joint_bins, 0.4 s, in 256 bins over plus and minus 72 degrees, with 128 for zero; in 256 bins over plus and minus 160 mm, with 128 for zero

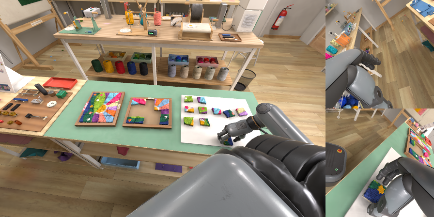R joints -51 35 39 119 93 -84 -84, 180 -483 29, 0 0 -100, 53 85 0, 56, tips 17 11 124, 27 84 125, 6 82 124, -13 40 66. L joints -14 107 14 123 68 -89 102, 483 477 309, 0 1 -100, -39 -92 0, 96, tips 17 13 122, 29 -106 123, 6 -107 125, -18 -107 121. Torso joints 683. Base. Head -31 50. Camera 115 -40 632, 54 -33 -77, -52 -85 0

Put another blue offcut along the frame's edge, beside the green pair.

128 128 128 128 128 128 128 94 128 137 128 127 118 128 128 119 128 128 128 129 128 128 128 128 128 128 128 255 128 128 128 128 128 128 128 128 128 128 128 128 128 128 128 128 128 128
